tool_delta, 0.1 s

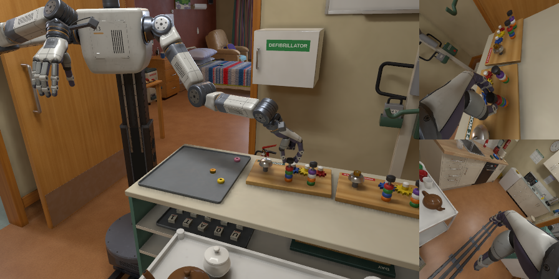R -429 192 868, 0 100 0, -4 0 -100, 96, tips 15 -12 123, 21 106 124, 4 106 125, -13 107 122, -28 104 102. L 295 522 1036, -1 100 -1, -98 -1 -21, 29, tips 15 -25 124, 24 -68 125, 7 -69 125, -10 -40 63, -22 -40 56. Base. Camera 640, -1 39 92, 100 2 0

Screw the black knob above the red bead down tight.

R500500500 L501500500501499460501t500500500i500499500m500500500r500500502l500500502 B500500500
